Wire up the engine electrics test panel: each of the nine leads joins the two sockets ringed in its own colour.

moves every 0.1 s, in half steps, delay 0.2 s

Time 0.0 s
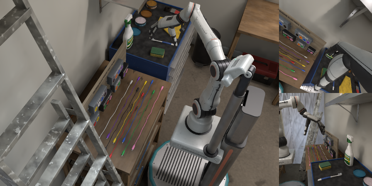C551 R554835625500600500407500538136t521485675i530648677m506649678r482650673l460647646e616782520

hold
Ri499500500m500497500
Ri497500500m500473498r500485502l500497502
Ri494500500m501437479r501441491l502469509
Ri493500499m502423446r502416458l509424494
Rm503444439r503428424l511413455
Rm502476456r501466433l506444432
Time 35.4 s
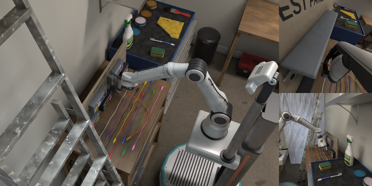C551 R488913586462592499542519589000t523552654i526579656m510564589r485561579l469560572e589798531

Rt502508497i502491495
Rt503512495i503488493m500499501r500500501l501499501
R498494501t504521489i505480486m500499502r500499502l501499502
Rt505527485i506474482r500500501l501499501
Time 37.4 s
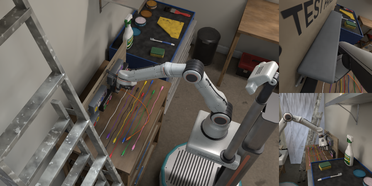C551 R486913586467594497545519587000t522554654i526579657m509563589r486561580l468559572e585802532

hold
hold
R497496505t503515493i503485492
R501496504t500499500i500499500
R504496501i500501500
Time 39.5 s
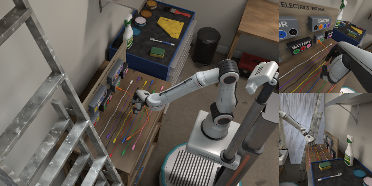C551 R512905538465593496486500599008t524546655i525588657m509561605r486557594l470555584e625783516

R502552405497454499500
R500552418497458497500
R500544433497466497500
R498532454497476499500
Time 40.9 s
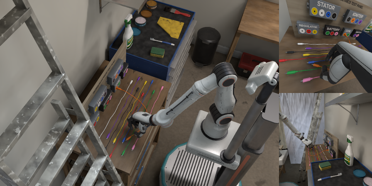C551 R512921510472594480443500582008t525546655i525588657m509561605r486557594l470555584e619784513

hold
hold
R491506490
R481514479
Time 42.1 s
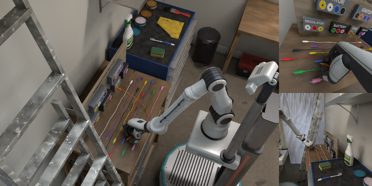C551 R505929504472594480443500582008t525546655i525588657m509561605r486557594l470555584e606789509

hold
R501500504
R501506502
R503510501
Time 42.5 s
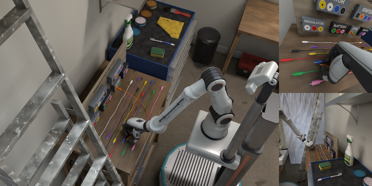C551 R504930505472594480443500582008t525546655i525588657m509561605r486557594l470555584e606789509

R503510501
R503506501
R503506501
hold
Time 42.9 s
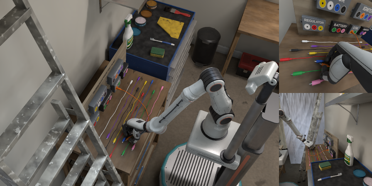C551 R504931505472594480443500582008t525546654i525588656m509561605r486557594l470555584e604789508

hold
Rt500504500i500495500m500500501
hold
Ri499500500
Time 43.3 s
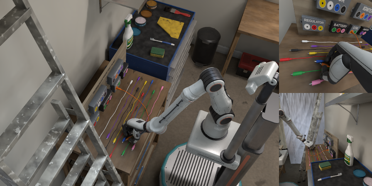C551 R504931505472594480443500582008t525546654i525588656m509561605r486557594l470555584e604789508

Rt500503500i500502500
Rt499500499i500498499m500501500r500500499
R503504501t500502499i501495499m500501497r500500497l500501498
Rm500500495r500500496l501501496
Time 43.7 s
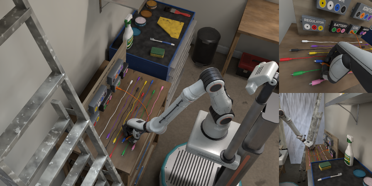C551 R504931505472594480443500582004t525549654i525586656m509561605r486557594l470555584e604789508

Rt500503499i501495499r500500496
Rt500504499i500496499m500500495r500500496l501501496
Rt500505499i500496499m500500496r500501496l500501497
Rt500505499i501496499m500500496r500501496l500501497
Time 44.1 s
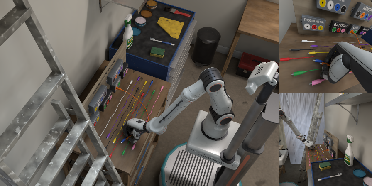C551 R504932505472594480443500582000t525551653i526580654m509562600r486557589l470556580e604790508

Rt500505499i501496499m500501496l500501497
Rt500506498i501495498r499501497
Rt500507498i501494498m500501497
Rt500508497i501493497r499501498l500500498
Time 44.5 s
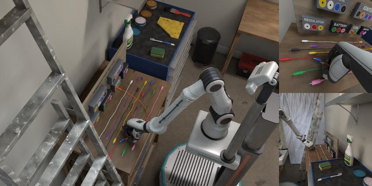C551 R504932505472594480443500582000t526552653i527579655m509563594r486558584l469558576e604789508

Ri501492497m500500498r500502498
Rt500509497m500500498r500502498l500501498
Rt500510496i501491496m500501498r500502498
Rt500511496m500501498r500501498l500501499
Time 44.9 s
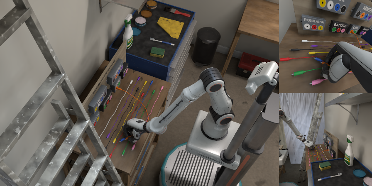C551 R504931505472594480443500582000t526553653i526579655m509563592r486560582l469559574e604789508

Ri502490496m500501498r500501498l501500499
R506494505
R512472511500502500500
R514448525498510501500t501512495i502489494
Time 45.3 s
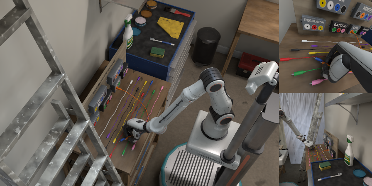C551 R505931505472594481443500582000t525553654i526579656m509564590r486561580l469559573e605789509

R515428548497524497500
R512428567494536495500
R508436573494542495500
R505444576494546494500
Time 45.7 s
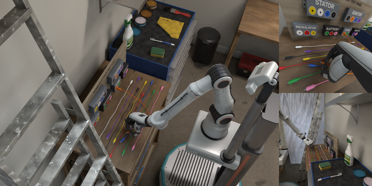C551 R508916516469594483461503592000t526553655i526579656m509564590r486561580l469559573e616785513

R503446577492548494500
R501444584492548496500
R501440592493546498500
R502438602493546498500
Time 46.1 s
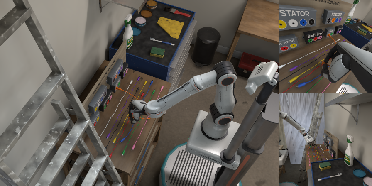C551 R508906531468594488490509599000t526553655i526579656m509564590r486561580l469559573e620784515

R504436614493544498500
R502434621495540497500
R503436625496534499500
R497444618498526501500
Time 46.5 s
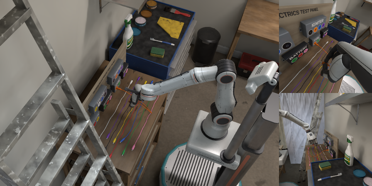C551 R508891558466594493524516596000t526553655i526579656m509564590r486561580l469559573e620784519

R483456606500520500500
R468472579500514500500
R461488550
R467496527503504501500
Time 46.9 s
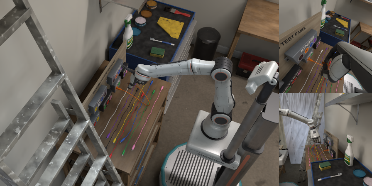C551 R505883577465593495536518592000t526553655i526579656m509564590r486561580l469559573e614785523

R480498510
R492498502
hold
hold
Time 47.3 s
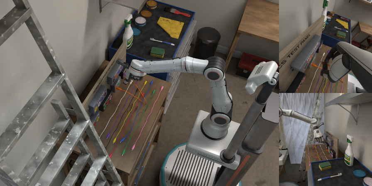C551 R499883580465593496537518591000t526553655i526579656m509564590r486561580l469559573e609787525

R503498501
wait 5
R504498499
hold
hold
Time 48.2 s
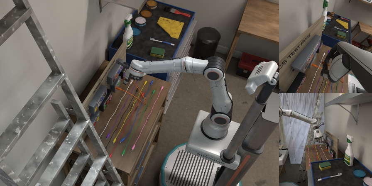C551 R499883580464593497537517591000t526553655i526579656m509564590r486561580l469559573e609787525

hold
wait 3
R485500511499500498500
R469500520
R462502520
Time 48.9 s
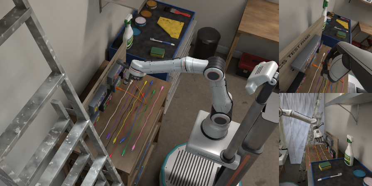C551 R498883581465593497537517591000t526553655i526579656m509564590r486561580l469559573e608788526

R467500516
R476498512
R483496507
R489496505
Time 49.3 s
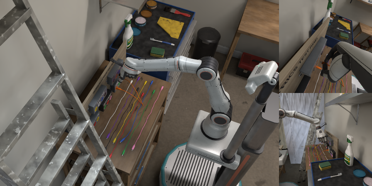C551 R490883585466594496538517591000t526553655i526579656m509564590r486561580l469559573e600791528

R491498505
hold
hold
hold
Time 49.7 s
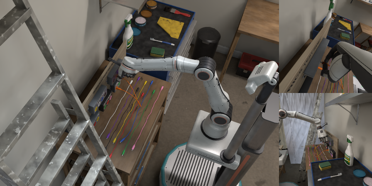C551 R489883585465594496538517591000t525554654i526579656m509564590r486561580l469559573e599792529

hold
R499496503t503519490i504482489m500499501
R499494503t504527484i505474483
R499494503t505528483i506473482
R497494503t504529483m500501499
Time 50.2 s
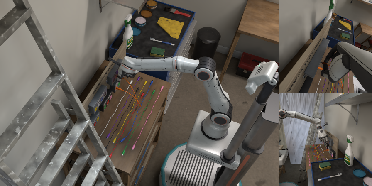C551 R488883585465594496538517591000t525554654i526579656m509563590r486561580l469559573e599792529

R497500503
R499504504t505529482i506473481
R499504504
R499504504
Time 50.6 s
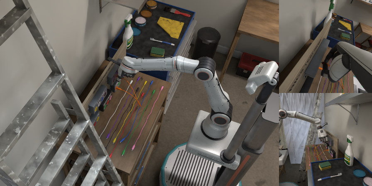C551 R488883586465594497537517591000t524554655i526579657m509564589r486561580l469559573e598792529

R497500503499502498500
R494496502497504497500
R489496504497504497500
R483498507
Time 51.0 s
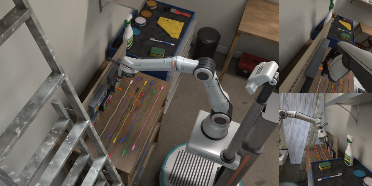C551 R488883586466594496539518590000t524554654i526579657m509564589r486561580l469559573e597793529

R486498509
hold
hold
Rt505527484i506474482
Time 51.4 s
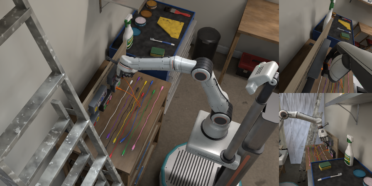C551 R486883586467594496540518590000t523554654i526579657m509564589r486561580l469559573e595794530

R497498503t502514493i503486492
R501498502t500499500i500499500
R504498501i500501500
R506498498t500498500i499502500
R511494496t500498500i500503500
R518484497t500497500i500504500
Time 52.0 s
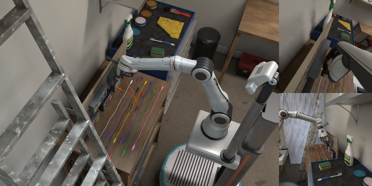C551 R487883586467594496540518590000t524552655i526580657m509564589r486561580l469559573e596794529

R533476492t500494500i499507500m500498506r500498505l501498505
R547476483t501495500i499505500m500499508r500499506l500498504
R557484468502494499500m500499508r500499504l501497505
R557498449504488499500m499500509r500496506l501499506
